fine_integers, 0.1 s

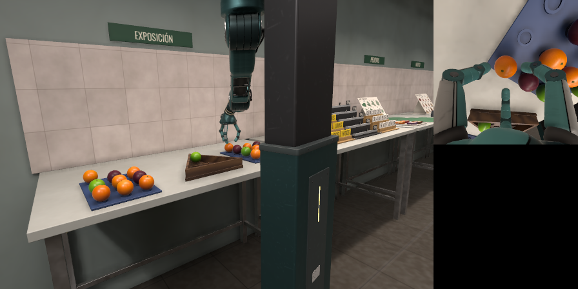R 530 -380 84, 0 0 -100, -100 3 0, 63, tips 0 -40 152, 35 20 153, -34 20 153. Base. Camera -437 603 323, 72 -66 -19, -68 -73 -4
52951,-38012,8353,21812,-22579,-62,6322,0,-3993,15237,3478,2008,15293,-3434,1982,15280,0,0,0

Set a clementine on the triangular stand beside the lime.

52960,-38017,7934,21811,-22576,-55,6339,0,-4027,15232,3500,1990,15286,-3456,1965,15274,3,0,1
